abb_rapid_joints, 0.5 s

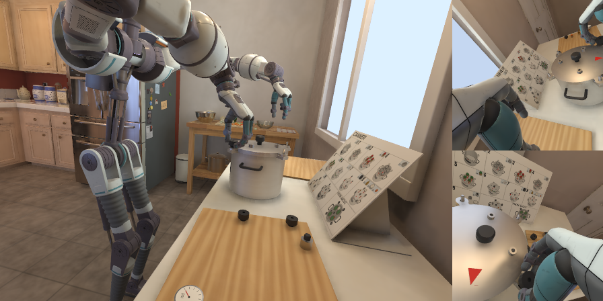R joints 105 47 -107 129 62 -90 115, 532 -143 1068, -16 8 -98, 83 -52 -18, 31, tips 20 31 152, 34 82 154, 8 84 154. L joints 116 59 -113 101 108 -45 -18, 691 254 1149, -1 0 -100, -62 78 0, 37, tips 21 -19 154, 21 -97 155, 9 -55 93. Torso joints 561. Base. Camera 646 -895 1213, -18 96 -24, 98 20 8
T_ROB_R: MoveAbsJ [105.0,47.3,-106.7,128.8,61.8,-90.2,115.3], vmax, fine, tool0;
T_ROB_R: g_MoveTo 31.4;
T_ROB_R: Set_thumb [19.5,31.5,152.2];
T_ROB_R: Set_index [33.7,82.2,153.8];
T_ROB_R: Set_middle [8.3,84.5,153.9];
T_ROB_L: MoveAbsJ [115.9,59.1,-113.2,100.6,108.3,-44.7,-17.7], vmax, fine, tool0;
T_ROB_L: g_MoveTo 36.5;
T_ROB_L: Set_thumb [21.2,-18.7,153.6];
T_ROB_L: Set_index [21.3,-96.7,154.9];
T_ROB_L: Set_middle [8.7,-54.6,92.6];
Set_torso [561.0];
Set_base [0.0,0.0,0.0];

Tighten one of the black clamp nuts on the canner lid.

T_ROB_R: MoveAbsJ [109.0,55.8,-111.1,128.0,65.1,-60.1,55.9], vmax, fine, tool0;
T_ROB_R: g_MoveTo 34.4;
T_ROB_R: Set_thumb [20.7,31.4,152.6];
T_ROB_R: Set_index [33.7,85.2,154.8];
T_ROB_R: Set_middle [9.3,85.5,154.9];
T_ROB_L: MoveAbsJ [116.1,59.2,-113.1,100.6,108.3,-44.8,-17.7], vmax, fine, tool0;
T_ROB_L: g_MoveTo 36.3;
T_ROB_L: Set_thumb [21.2,-18.8,153.6];
T_ROB_L: Set_index [21.3,-96.4,154.9];
T_ROB_L: Set_middle [8.7,-54.3,92.5];
Set_base [-0.2,-0.1,0.0];
